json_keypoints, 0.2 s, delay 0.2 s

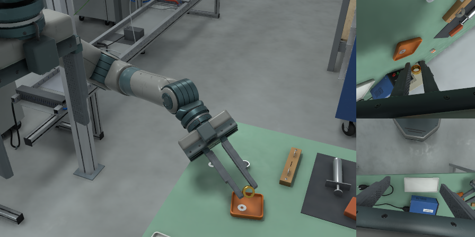R 519 55 334, 0 0 -100, 0 100 0, 128. L 690 384 59, 85 -30 -44, 49 75 44, 24. Camera 931 -216 691, -46 67 -58, 83 56 -1
{"right": {"points": [519.6, 55.0, 453.6, 519.3, -19.3, 333.7, 519.5, 128.7, 333.4]}, "left": {"points": [588.6, 420.0, 112.0, 701.1, 400.6, 68.8, 679.3, 367.3, 49.6]}}

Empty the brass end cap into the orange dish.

{"right": {"points": [519.3, 54.8, 453.6, 519.2, -19.3, 333.7, 519.3, 128.7, 333.6]}, "left": {"points": [561.0, 405.7, 127.9, 671.7, 369.2, 93.5, 654.0, 369.2, 58.6]}}
